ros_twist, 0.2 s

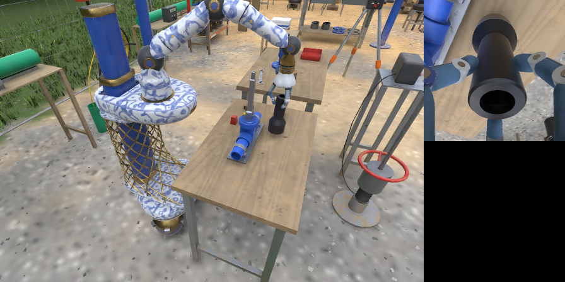R 609 179 887, 1 0 -100, 100 4 1, 42, tips 0 -27 146, 26 16 146, -25 15 146. Base. Camera 712 -793 1433, -33 70 -64, 91 41 -2

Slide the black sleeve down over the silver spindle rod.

twist: {linear: {x: -0.004, y: -0.005, z: 0.220}, angular: {x: 0.00, y: 0.00, z: 0.00}}
gripper: {position: 0.027}
thumb: {thumb_x: 0.000, thumb_y: 0.000, thumb_z: 0.000}
index: {index_x: 0.000, index_y: 0.000, index_z: 0.000}
middle: {middle_x: 0.000, middle_y: 0.000, middle_z: 0.000}
cmd_vel: {linear: {x: 0.000, y: 0.000}, angular: {z: 0.00}}
